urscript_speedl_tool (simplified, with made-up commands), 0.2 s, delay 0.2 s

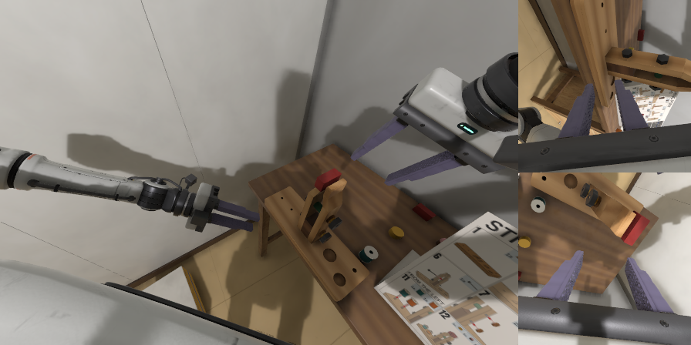R 227 242 244, -12 92 39, -77 -33 55, 68. L -21 459 238, 90 44 -4, 44 -87 25, 33. Base. Head 15 47. Camera 561, 0 73 68, 100 0 0

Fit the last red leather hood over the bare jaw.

right: speedl(in_tool([-0.130, -0.063, 0.056, 0.12, -0.08, 1.44]), a=5)
right: rq_move(120)
left: speedl(in_tool([0.000, 0.000, 0.000, 0.00, 0.00, 0.00]), a=5)
left: rq_move(189)
set_base([0.000, 0.000, 0.00])
set_head([0.00, 0.00])
